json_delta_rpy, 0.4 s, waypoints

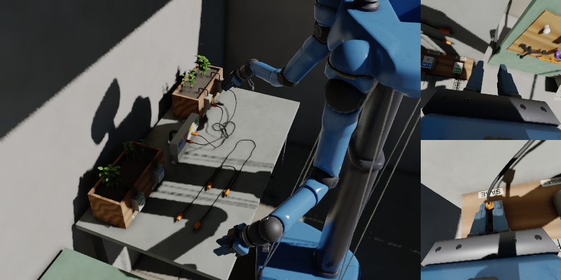R 485 -657 86, 62 -17 -77, 27 96 0, 14. L 412 437 168, 70 -10 -71, 14 99 0, 30. Base. Camera 359 1228 1350, 8 -75 -66, -99 -12 1

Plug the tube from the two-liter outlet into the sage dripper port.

{"right": {"grip": 0.29}, "left": {"position": {"x": -0.2, "y": 0.3, "z": -0.7}}, "base": {"forward": -0.8, "left": 0.2, "turn_left": -0.1}}
